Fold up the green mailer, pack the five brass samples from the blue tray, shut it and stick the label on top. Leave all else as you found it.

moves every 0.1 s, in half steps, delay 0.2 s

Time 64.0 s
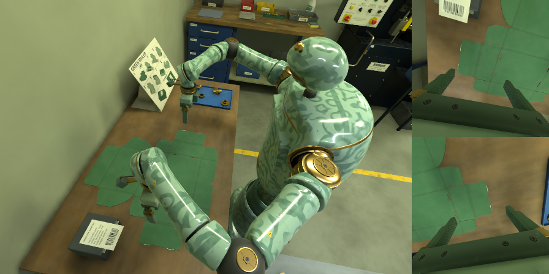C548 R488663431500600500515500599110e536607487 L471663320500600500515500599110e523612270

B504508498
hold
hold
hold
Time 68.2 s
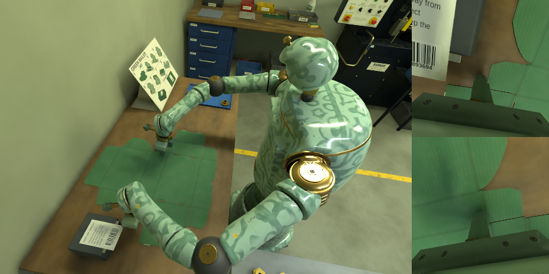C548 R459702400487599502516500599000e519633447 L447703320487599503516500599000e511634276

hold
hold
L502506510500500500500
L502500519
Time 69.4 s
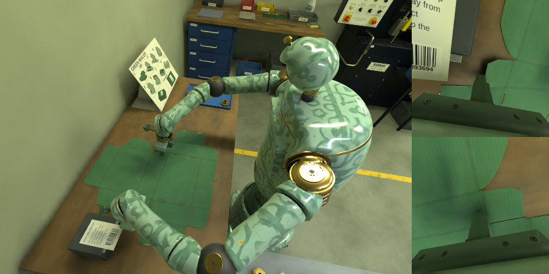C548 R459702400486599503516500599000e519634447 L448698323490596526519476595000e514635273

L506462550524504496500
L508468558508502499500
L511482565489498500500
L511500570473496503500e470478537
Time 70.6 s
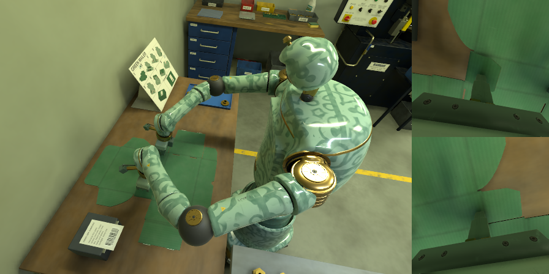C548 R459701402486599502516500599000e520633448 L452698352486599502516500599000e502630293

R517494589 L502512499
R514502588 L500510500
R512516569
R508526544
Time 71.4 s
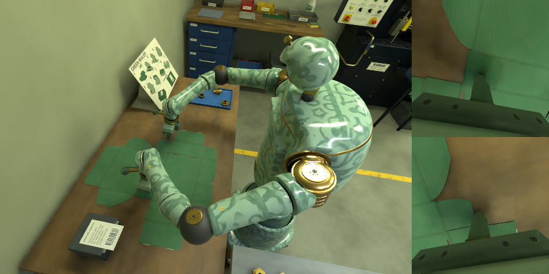C548 R464702427486599502516500599000e527633470 L452701352486599502517500599000e503633294

R498496490496500500500
R497490493490500502500
R499486492480498504500
R500482489471494504500
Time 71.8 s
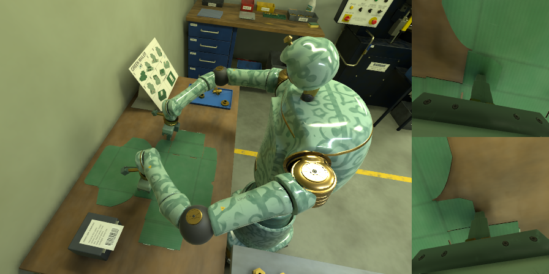C548 R464702425486599501516502599000e526633469 L452701352486599502517500599000e503633295

R498476486465494504500
R498470481459494507500
R496466471459494507500
R494462461463494505500
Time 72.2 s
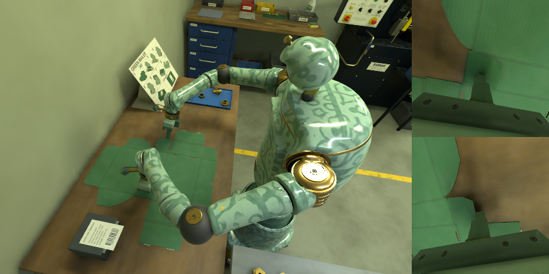C548 R463697424483596479512523597000e530635476 L452701352486599502517500599000e503633294

R492462451477496503500e497496497 L503510501
R491470443494500501500e480484478
R489484435510502498500
R489500430524504496500
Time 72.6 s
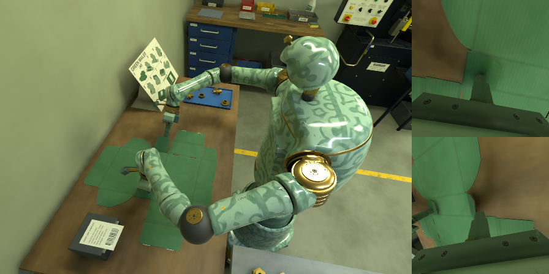C548 R462689418480589460508542590000e533636480 L452701352486599502517501599000e503633294

R489522429538504492500
R488540433546506491500 L501510502501500497500
R489530444546506495500
R494536457540506496500
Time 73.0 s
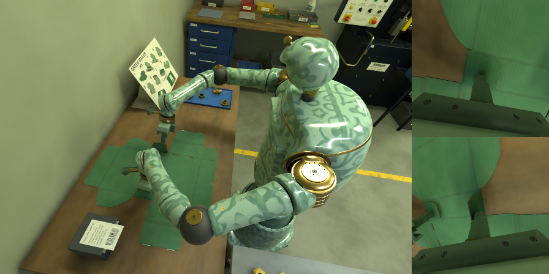C548 R460689403484596479512523597000e524630466 L452701352486599502517500599000e503633294

R496540471523504499500
R498540486
R498532496
R499520498
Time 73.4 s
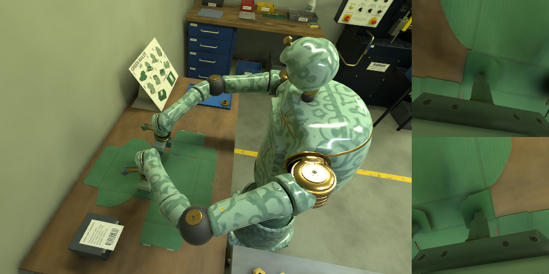C548 R459697395486599502516500599000e518630443 L452701352486599502516500599000e503633294

R499510498
hold
hold
R503474501499500498500 L504476498499500498500
R507444501498500496500 L508442492500500496500
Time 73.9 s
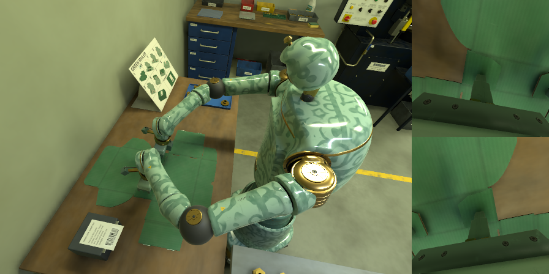C548 R459700395486599502516500599000e519632441 L452701352486599502516500599000e503633294

R524424500500500496500 L523420477500500496500
R548426499499500494500e501448539 L543422459500500496500
R573452497e504456549 L564450442498500496500
R591482498499500494500 L578482429498500494500
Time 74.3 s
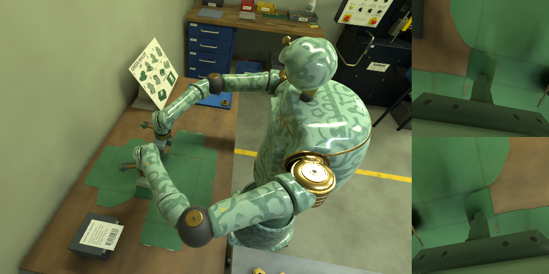C548 R461691395488599502516500599000e518627445 L454691350488599502516500599000e503627290

R599498496499500494500 L585500424499500494500
R602504495499500494500 L587504423499500494500
R602510493499500492500 L587508425499500494500
R602514493 L588512427499500492500
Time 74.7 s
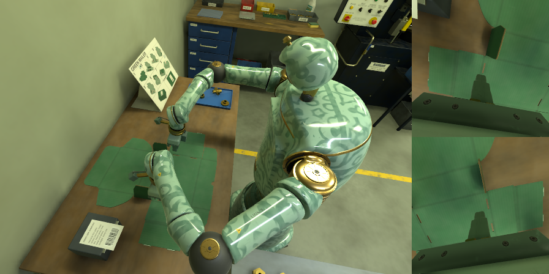C548 R478685394491600501516500599000e519619456 L470685336491600502516500599000e512623273

R599520492499500494500 L590520431
R595528492499500494500 L587528434499498494500
R581538491499500492500 L574540444499500494500
R562548493 L558552457497500493500
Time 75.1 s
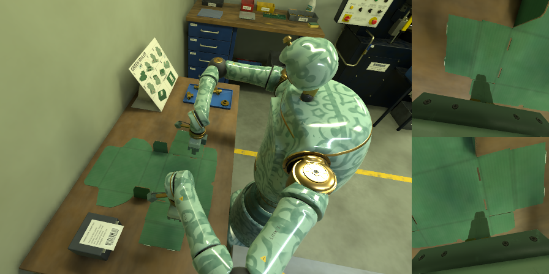C548 R500688393494600501516500599000e521618461 L489688320494600501516500599000e526623257

R536548497499500494500 L535552476498500494500
R517540499499500494500 L515544489499500494500
R506528499 L505530496
R502518499 L502518499
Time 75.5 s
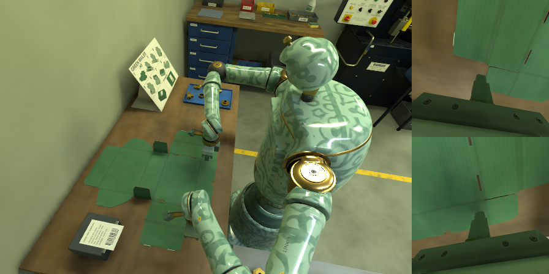C548 R513697391498600500516500599000e521624460 L501698311498600500516500599000e537625250

R501512502 L502512499
R501510502 L501510502
L501506502
hold
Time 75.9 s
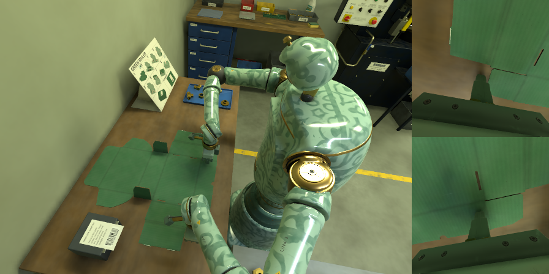C548 R514702391500600500516500599000e521627460 L501704310500600500516500599000e536627250

hold
R500508500 L506502513
R500510500 L508500523
R500512500 L506496519504500498500
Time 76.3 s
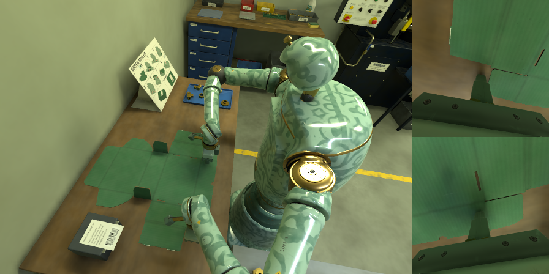C548 R514702391500600500516500599000e521627460 L501704310500600500516500599000e536627251

L501490508510500498500
L503484507521500498500
L502480510531500495500
L504476514536500493500
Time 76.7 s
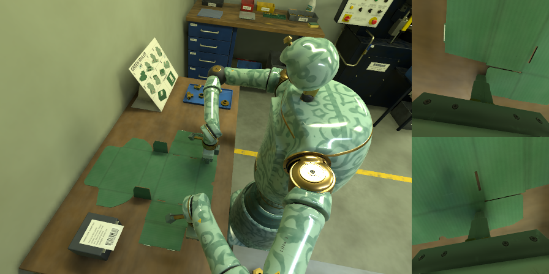C548 R514702391500600501516499599000e521627460 L502703313501600504516495599000e536627251

L503470518541500493500
L504462529541500493500
L506460539536500493500
L506462550524500496500
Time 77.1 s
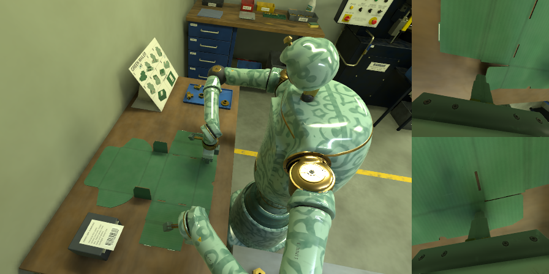C548 R514702391500600501516499599000e521627460 L503697314505595531515469594000e544624246

L508470560508500499500
L510484568489500500500e449506522
L511502571473502503500e416508543
L511524571460502504500
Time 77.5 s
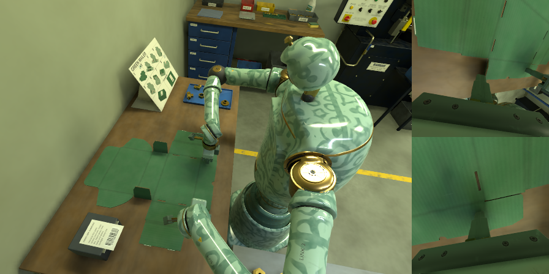C548 R514702391499600501516499599000e521627460 L504688324506591542514458590000e546623245

L507530567456500508500
L508528553456500510500
R501508502 L508534543464502507500
R502492510e505500517 L503540527480500504500
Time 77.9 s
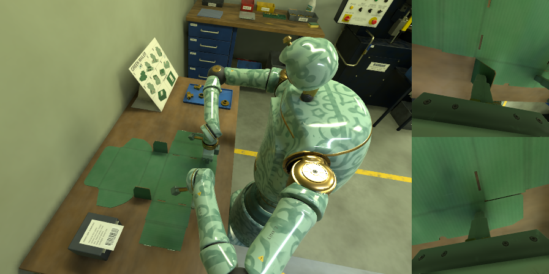C548 R514702391500600500516500599000e521627460 L507692338502599514515486598000e524625259

R504474524 L502540514
R511470550 L504530505500500500500
R516480576 L503518501
R517494589 L500512500
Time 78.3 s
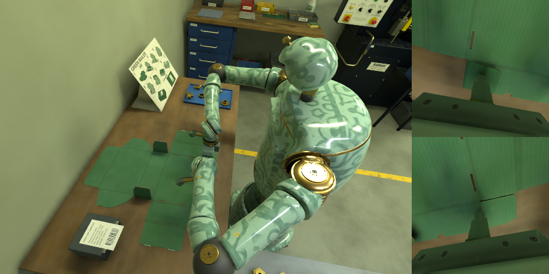C548 R514699395500600500516500599000e522626463 L507700343500600500515500599000e512629273

R516502587 L500510500
R512516569
R508528544
R502526521
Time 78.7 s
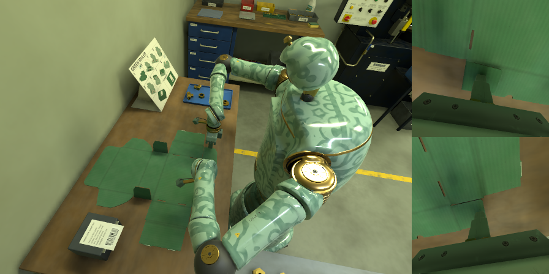C548 R518698413499600500516500599000e531624480 L507702343500600501515500599000e513630273

R500518504
R499508492500500500500
R498502486
R498496490496500500500
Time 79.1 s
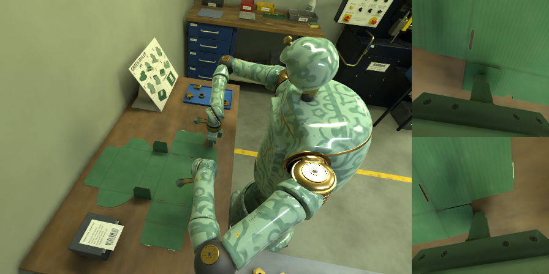C548 R518703417500600500516500599000e534627485 L507702343500600501515499599000e513630273

R499490492490500502500
R499484492479500502500
R500480489471500504500
R498476486464500507500
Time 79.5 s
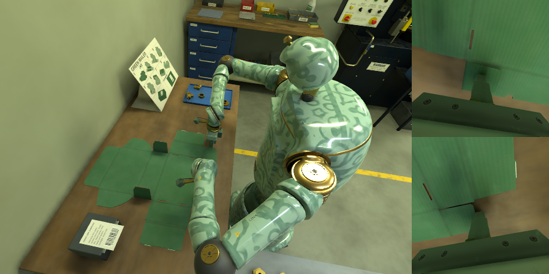C548 R518702416499600496516504599000e535627485 L507702343500600500516500599000e512630273

R498470479459500507500
R496464471459500505500
R495462463463500505500
R492462451476500504500
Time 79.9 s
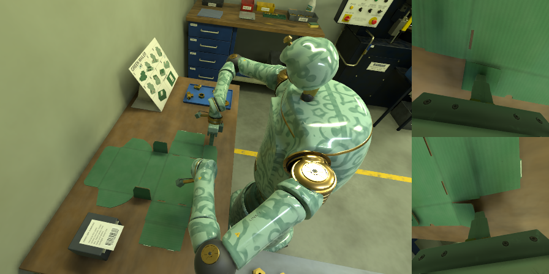C548 R518696414495595470515530594000e545630495 L507702343500600500516500599000e513630273

R492470442492500501500
R489484435510498498500
R489502430526498495500
R489508435539500494500 L503510501
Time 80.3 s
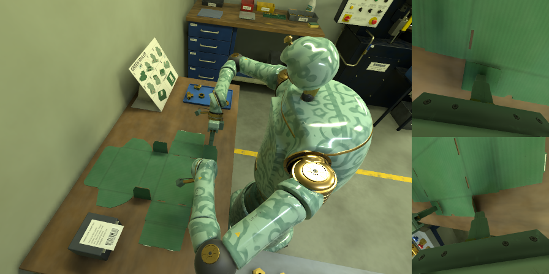C548 R517688405493591459515542590000e547629497 L507702343499600500515500599000e513630273

R489516439545500494500
R490528448543500494500
R492538457535500496500
R495542474521500498500
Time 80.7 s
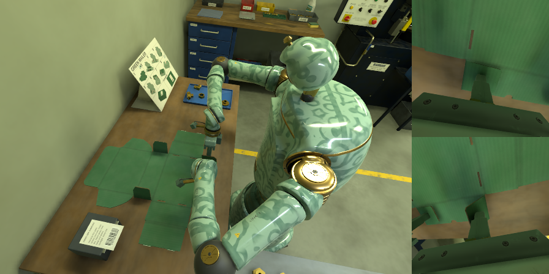C548 R514691390498599487515513598000e526623472 L507702343500600500515500599000e512630273

R499540487
R500530496
R500518500
R500510500
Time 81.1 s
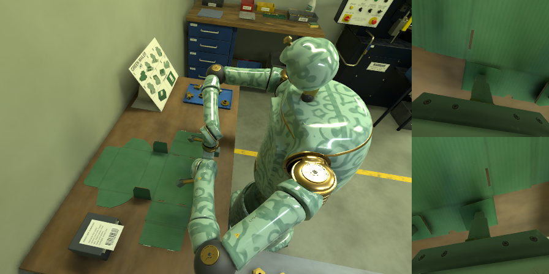C548 R514700385500600501516499599000e519623454 L507702343500600500515500599000e512630273

hold
hold
R501488502 L500484500
R499472503 L498458501
R500460500 L496436500
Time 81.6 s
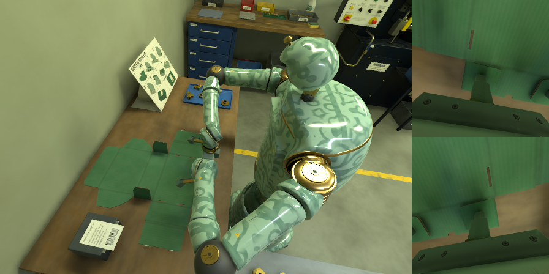C548 R513701385500600500516500599000e519625454 L507702343499600500515500599000e513630273

R500456500500494500500 L493428499500506500500
R500454500500464500500e501484508 L480432504500530500500
R500454500500434500500e502494510 L464440513498554501500
R502456504500420500500 L452454525498566501500
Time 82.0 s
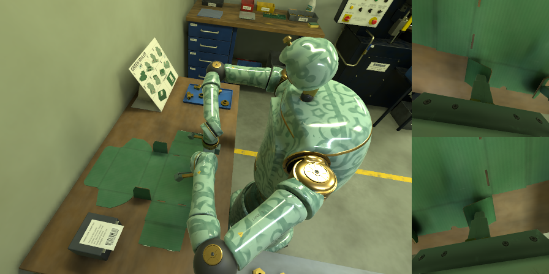C548 R513693386500600500514500599000e519619455 L506690343500600501517499599000e512623272

R502456510500418500540 L444470533500570500540
R505460515500418500540 L443486540500570500540
R506466524502418499540 L445498548500568500540
R508476534502418499540e512514534 L450508555500568500540
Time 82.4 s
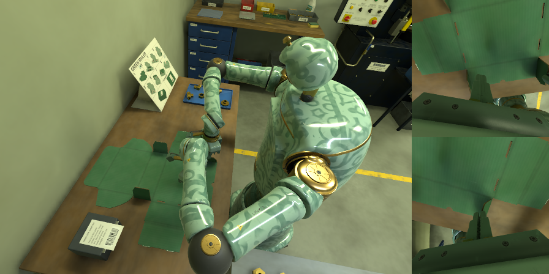C548 R514683387500600500459500591019e520617458 L496679348500600500560500580013e509618277

R510490537500418500531 L453512557501568502537
R509512531500418500500 L456516558501568502500
R506528519502424499500 L458522555501568502500
R504522509502454499500 L468536551501568502500
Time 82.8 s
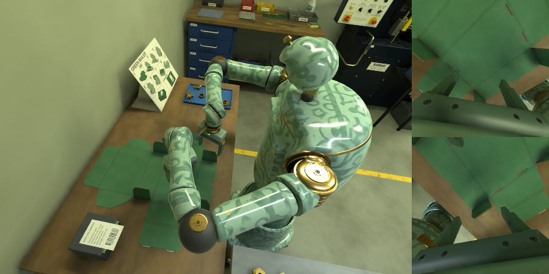C548 R515678393500600499413500550090e523620465 L485680359501600500592499540090e503623289

R501512502500484500500 L482552543501564502500
R502524499 L492562527501540502500
R502544499e506542499 L500566509
R502554499 L500560500
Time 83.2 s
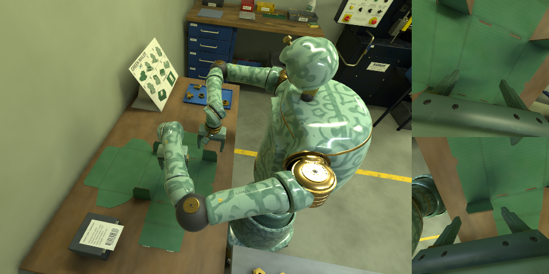C548 R516682396500600500401500515090e524626468 L478688370501600499599499490090e500631302

R502554499 L502548499
R502546499 L502532499
R502536499 L502520499
R502526499 L500512500
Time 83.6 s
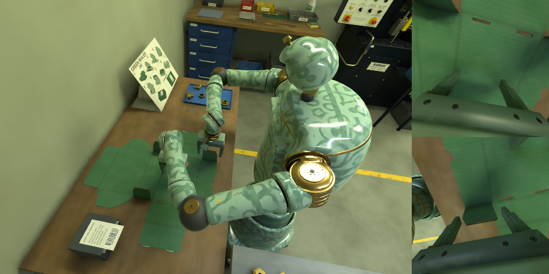C548 R516693396500600500401500515090e526635467 L477700371501600499599499484090e502639304

R502518499 L503510501
hold
hold
hold
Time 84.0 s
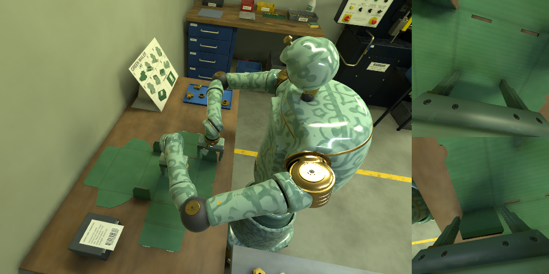C548 R516700396500600500401500515090e527639467 L477703371499600500599500485090e503641304

R488500492 L502512499
R476498484 L502514499
R479486487
R485470496 L503516501
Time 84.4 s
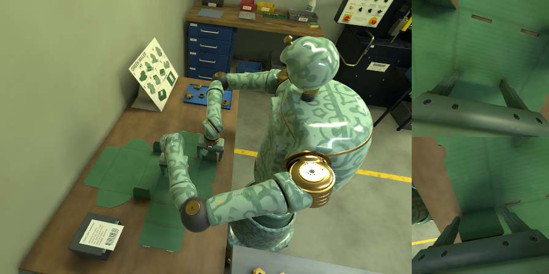C548 R515700395500600500401500515090e527640466 L477703371499600500599501485090e503641304

R484462503 L503516501
R481460506
R475458507
R470458506
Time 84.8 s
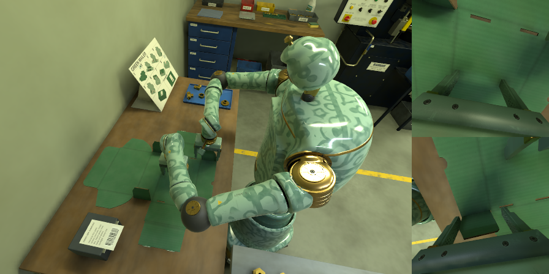C548 R512695393501600500401501515090e525636465 L477703372499600500599501485090e503641304

R461462506501502502500e496480500
R456470508
R446476510
R438482512
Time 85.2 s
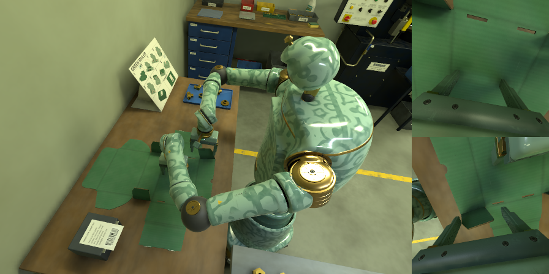C548 R507686394501600499401501516091e524630465 L477703372499600500599501485090e502641304

R433492512
R433504512
R434516513
R440524513
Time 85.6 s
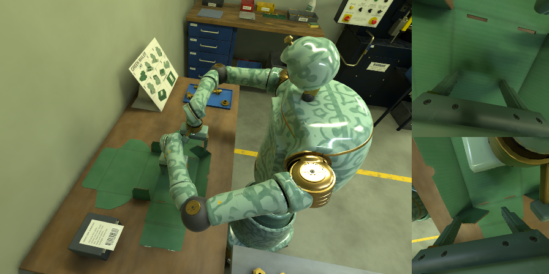C548 R496681396502600499401502516091e523627463 L477703372499600500599501485090e502641304

R465526509
R486522504
hold
hold
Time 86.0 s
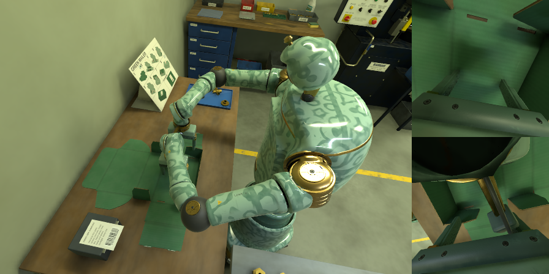C548 R484683398502600499401502516090e522629460 L477703372499600500599501485090e502641304

R503516501
hold
L504510498
L504478498
L505440496
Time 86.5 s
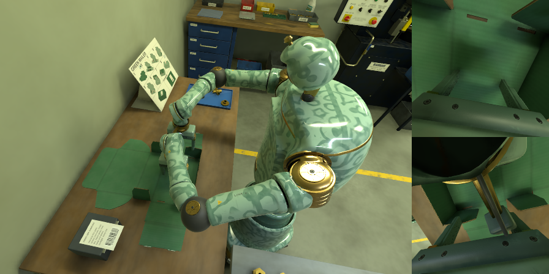C548 R484683398501600499401502516089e522629460 L477703372499600500599501485090e502641304

L509404496
L522398495
L550416494500498500500e495450478
L572446490
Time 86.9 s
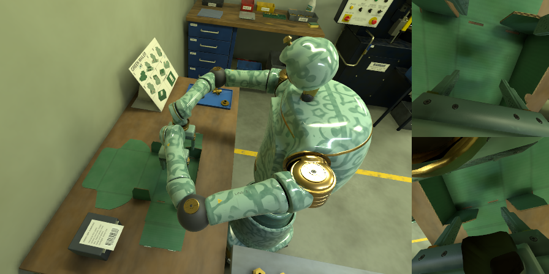C548 R484684398501600499401502516089e522629460 L479689371500600500599500485090e501634302

L570502489
L553552492
R503516501 L524576496
L496574500501498497500
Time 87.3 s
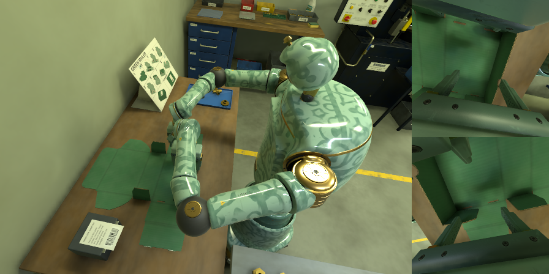C548 R484683398501600499401501516089e522629460 L492683369499600500599501486090e501627298

L486564502
L484554503500498500500
L490538502
L496526502
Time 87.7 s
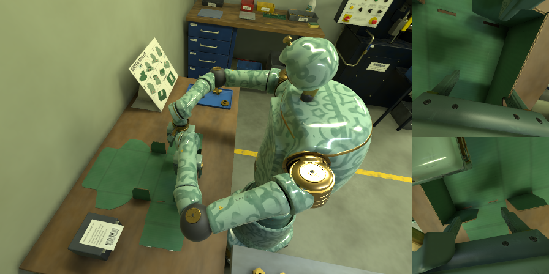C548 R484684398501600499401501516089e522630460 L492698369501600500599499486090e503638298

L498516501
L500512500
hold
R503512501501500502500
